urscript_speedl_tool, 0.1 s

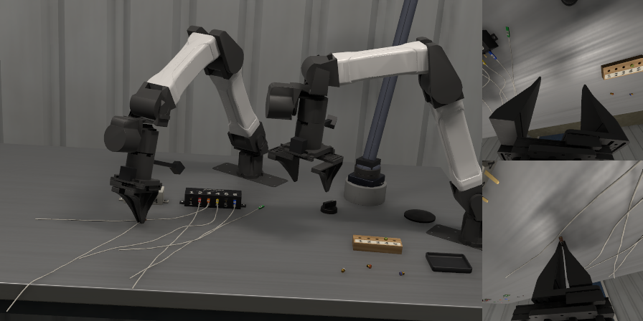R -175 686 1602, -12 96 -24, 89 0 -46, 4. L 184 583 1607, -5 100 0, 83 4 -56, 75. Camera 699, 2 32 95, 100 -6 0

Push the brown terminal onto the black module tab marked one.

speedl(in_tool([0.011, 0.006, -0.074, -0.04, 0.10, -0.18]), a=5) # right
rq_move(255) # right
speedl(in_tool([0.000, 0.000, 0.000, 0.00, 0.00, 0.00]), a=5) # left
rq_move(0) # left
